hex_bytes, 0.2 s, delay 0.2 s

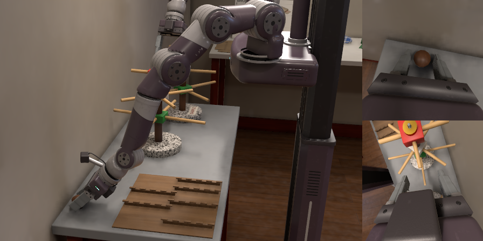R -44 432 1727, -16 86 -48, -94 1 33, 72. L -292 743 1187, -71 70 10, 15 0 99, 54. Base. Camera 763, 0 38 93, 100 -1 0

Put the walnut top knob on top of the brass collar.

8008008008008008003B77F47FB7FF800800800B8D800800800
